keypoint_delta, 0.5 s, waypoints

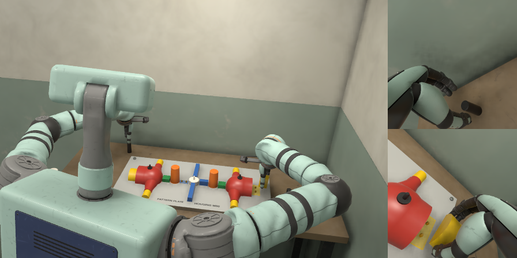R 266 696 1005, 0 100 0, 31 0 95, 51, tips 13 8 104, 18 71 105, 4 71 105. L -237 695 1269, 0 100 0, 21 0 -98, 42, tips 13 -12 105, 18 -67 106, 4 -67 105. Base. Camera 760, 2 45 89, 100 -4 0

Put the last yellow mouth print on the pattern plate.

R480508506515500511485500489t500517498i500490499m500493499 L500500500499500504501500496t500501500i499500500m500501500 B500500499
